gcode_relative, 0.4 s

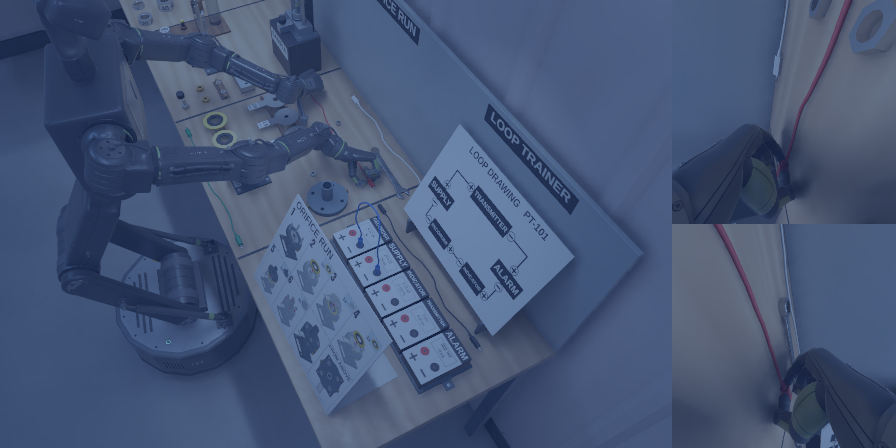R 677 -133 0, 16 -68 -72, 98 16 6, 3, tips 16 34 105, 18 62 107, 6 43 74, -10 40 66, -21 39 59. L 600 320 1, -7 69 -72, -98 -17 -7, 3, tips 16 -34 106, 18 -61 108, 7 -43 74, -10 -40 66, -21 -39 59. Base. Camera 293 -1097 1294, 16 55 -82, 96 -28 -1

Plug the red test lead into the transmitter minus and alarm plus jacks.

T1 G91 G1 X0.0 Y0.0 Z0.0 A0.0 B0.0 C0.0 S0.0
T1 M100 (thumb) 1.2 11.6 -6.3
T1 M100 (index) 1.6 -9.9 -6.5
T1 M100 (middle) 0.1 0.0 -4.2
T1 M100 (ring) 0.1 0.0 -4.2
T1 M100 (little) 0.9 0.9 -3.0
T2 G91 G1 X0.0 Y0.0 Z0.0 A0.0 B0.0 C0.0 S0.0
T2 M100 (thumb) 1.5 -10.6 -6.4
T2 M100 (index) 2.7 10.2 -6.9
T2 M100 (middle) 0.1 0.2 -5.0
T2 M100 (ring) 0.1 0.2 -4.1
T2 M100 (little) 0.4 -0.1 -2.5
